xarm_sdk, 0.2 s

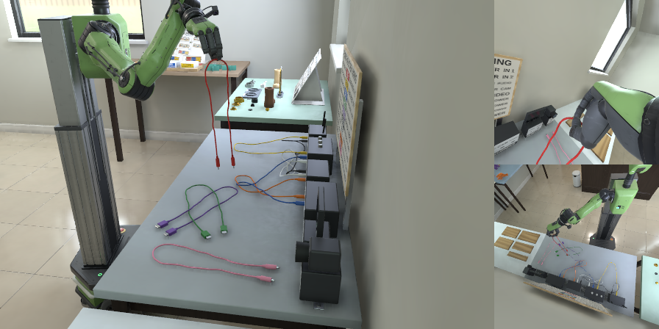R 528 -570 489, 29 -26 -92, 26 -90 34, 0, tips 18 38 107, 19 50 109, 7 45 63, -10 43 55. Base. Camera 578 -1654 663, 2 91 -41, 100 -3 0
arm.set_servo_cartesian([528.2, -570.2, 488.7, 159.8, -10.9, 20.3])
arm.set_gripper_position(0)
arm.move_thumb(18.4, 38.1, 107.0)
arm.move_index(19.3, 50.4, 108.6)
arm.move_middle(6.8, 45.1, 62.5)
arm.move_ring(-9.8, 43.5, 55.2)
base.move(0.0, 0.0, 0.0)

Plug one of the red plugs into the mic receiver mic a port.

arm.set_servo_cartesian([528.3, -568.9, 488.6, 159.9, -10.9, 20.6])
arm.set_gripper_position(3)
arm.move_thumb(18.3, 48.5, 100.8)
arm.move_index(21.4, 40.2, 101.4)
arm.move_middle(6.8, 45.1, 62.7)
